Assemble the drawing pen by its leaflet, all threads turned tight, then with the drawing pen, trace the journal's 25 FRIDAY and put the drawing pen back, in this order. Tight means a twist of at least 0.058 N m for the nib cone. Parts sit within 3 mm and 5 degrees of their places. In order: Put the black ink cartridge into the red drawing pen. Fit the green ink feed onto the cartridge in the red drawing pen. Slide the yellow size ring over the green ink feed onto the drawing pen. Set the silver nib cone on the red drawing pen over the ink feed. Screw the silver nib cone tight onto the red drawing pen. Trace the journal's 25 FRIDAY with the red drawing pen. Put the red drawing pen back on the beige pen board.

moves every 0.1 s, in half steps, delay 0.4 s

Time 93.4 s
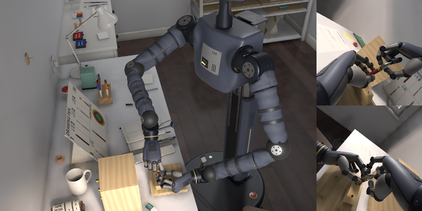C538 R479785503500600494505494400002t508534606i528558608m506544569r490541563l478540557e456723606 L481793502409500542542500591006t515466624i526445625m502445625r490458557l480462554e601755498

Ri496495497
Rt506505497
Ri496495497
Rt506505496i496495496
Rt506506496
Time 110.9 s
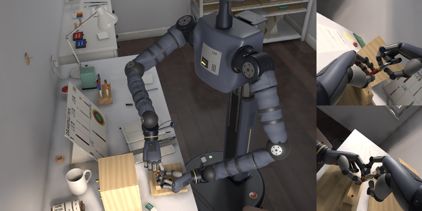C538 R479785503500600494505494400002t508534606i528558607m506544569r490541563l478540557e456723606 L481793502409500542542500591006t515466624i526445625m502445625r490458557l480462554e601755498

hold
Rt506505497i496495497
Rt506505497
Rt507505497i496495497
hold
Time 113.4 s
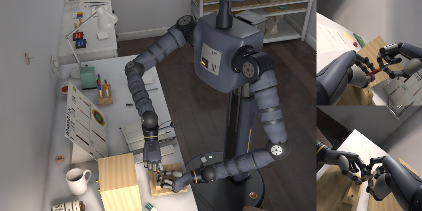C538 R479785503500600494505494400000t512536607i525556608m506544569r490541563l478540557e456723606 L481793502409500542542500591006t515466624i526445625m502445625r490458557l480462554e601755498

Ri498494497
Rt502500499i498500499
Rt501499500i499503500
Rt501498500i500505500
Rt499498500i501503500
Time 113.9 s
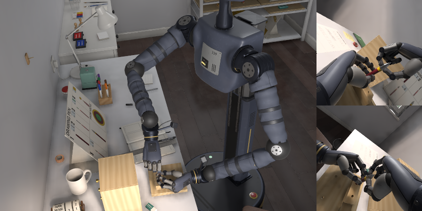C538 R479785503500600494505494400001t518534606i519557608m506544569r490541563l478540557e456723606 L481793502409500542542500591006t515466624i526445625m502445625r490458557l480462554e601755498

Rt495499500i505501500
Rt490501500i508498500
Rt490502500i509497500
Rt493503499i505496499
Rt499505499i500494498
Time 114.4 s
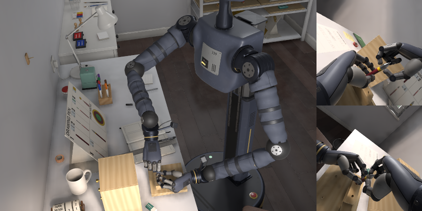C538 R479785503500600494505494400006t517532606i520562608m506544569r490541563l478540557e456723606 L481793502409500542542500591006t515466624i526445625m502445625r490458557l480462554e601755498

Rt504507498i496492497
Rt506508498i495492497
Rt506505499i496495498
hold
Rt506504498
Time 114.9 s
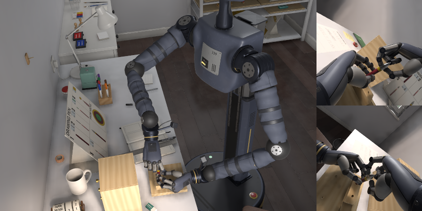C538 R479785503500600494505494400000t509537606i527555607m506544569r490541563l478540557e456723606 L481793502409500542542500591006t515466624i526445625m502445625r490458557l480462554e601755498

Rt506505497i496495497
Rt506505497
Rt506506496i496495496
Rt506506496
Ri498494497
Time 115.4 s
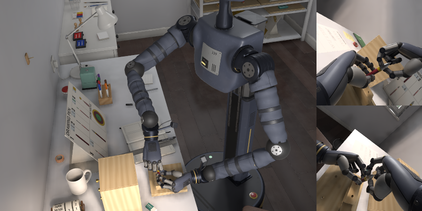C538 R479785503500600494505494400000t512535607i524556608m506544569r490541563l478540557e456723606 L481793502409500542542500591006t515466624i526445625m502445625r490458557l480462554e601755498

Rt504506497
Rt501499500i499501500
Rt502498500i500504500
Rt501498499i500505499
Rt497499499i503503499
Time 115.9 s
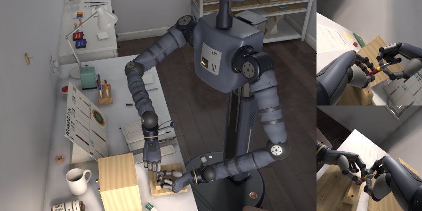C538 R479785503500600494505494400001t518534606i518557608m506544569r490541563l478540557e456723606 L481793502409500542542500591006t515466624i526445625m502445625r490458557l480462554e601755498

Rt492500500i507500500
Rt489501500i509497500
Rt492502500i507496500
Rt497504500i502495500
Rt502506499i497493498
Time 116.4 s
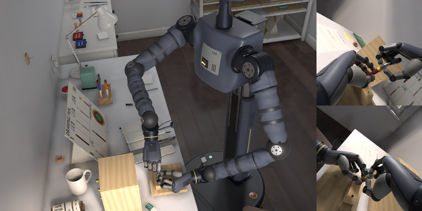C538 R479785503500600494505494400006t516532606i522562608m506544569r490541563l478540557e456723606 L481793502409500542542500591006t515466624i526445625m502445625r490458557l480462554e601755498

Rt505508498i495492497
Rt506506499i496494498
hold
Rt506505498
Ri497495496
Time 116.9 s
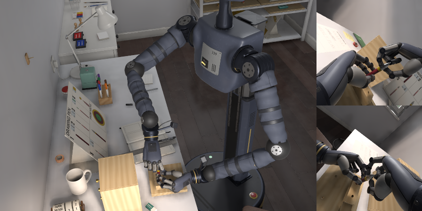C538 R479785503500600494505494400000t509537606i526555607m506544569r490541563l478540557e456723606 L481793502409500542542500591006t515466624i526445625m502445625r490458557l480462554e601755498

Rt506505497i496495496
Rt507505496i496495496
Ri496494496
Rt505506497
Rt504506497i499494497
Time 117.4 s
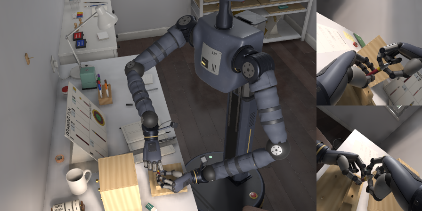C538 R479785503500600494505494400000t513536607i524557609m506544569r490541563l478540557e456723606 L481793502409500542542500591006t515466624i526445625m502445625r490458557l480462554e601755498

Rt501499500i499500500
Rt501498500i499503500
Ri499505500
Rt499498499i502504499
Rt495500499i506501499
